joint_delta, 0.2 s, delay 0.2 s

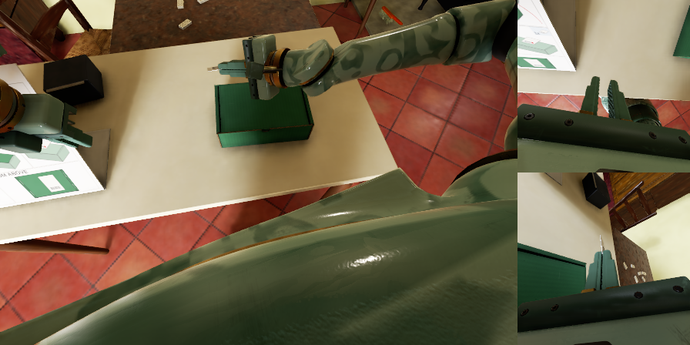R joints 80 55 -101 119 -2 -29 25, 529 -105 184, 69 63 -35, 50 -6 87, 0. L joints 66 49 -53 125 114 -127 90, 441 202 204, 21 -8 -97, -35 -94 0, 15. Torso joints 317. Base. Camera 127 -23 548, 36 -14 -92, -38 -93 0

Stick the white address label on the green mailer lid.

R501497499498502499500499 L498501502498498502496500 B459491419
